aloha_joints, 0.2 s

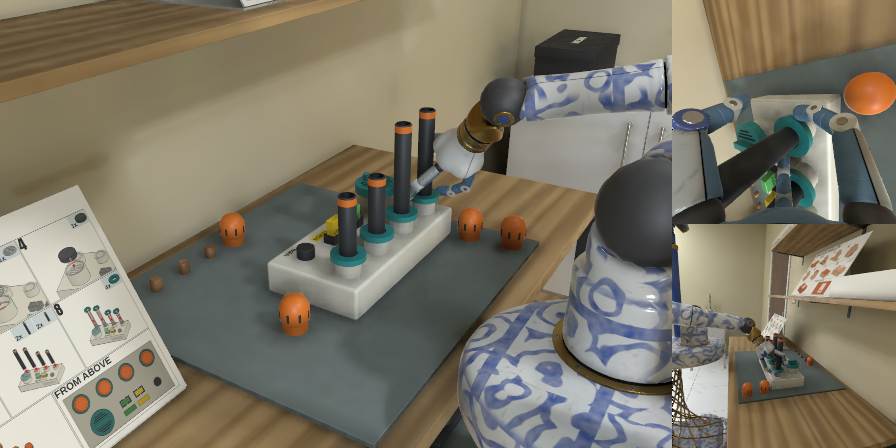R joints 105 79 84 120 -115 50 -110, 476 -357 929, 59 -27 -76, -54 58 -62, 76, tips 0 -51 147, 18 10 146, -57 32 146. Torso joints 560. Base. Camera -24 709 1433, 50 -74 -45, -84 -55 -2
[1.827, 1.386, 1.459, 2.090, -2.014, 0.879, -1.918, 0.53, 0.000, -0.051, 0.147, 0.018, 0.010, 0.146, -0.057, 0.032, 0.146, 0.560, 0.000, 0.000, 0.000]

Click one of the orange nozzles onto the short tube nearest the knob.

[1.870, 1.360, 1.479, 2.137, -1.992, 0.879, -1.914, 0.53, 0.000, -0.051, 0.147, 0.020, 0.010, 0.146, -0.057, 0.032, 0.146, 0.560, 0.000, 0.000, 0.000]
